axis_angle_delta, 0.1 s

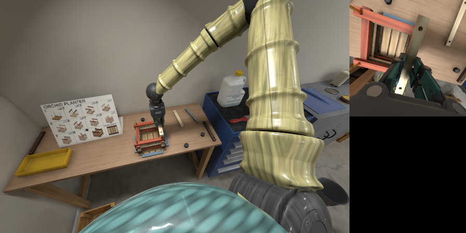R 624 -185 192, 0 0 -100, -23 -97 0, 21. Base. Head -27 46. Camera 122 -37 782, 62 -32 -72, -45 -89 0

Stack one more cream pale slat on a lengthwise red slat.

position: 0.1 0.0 -0.5; rotation: 0.91 -0.40 0.06 0.1; gripper: 0.0
base: 0.0 0.0 0.0
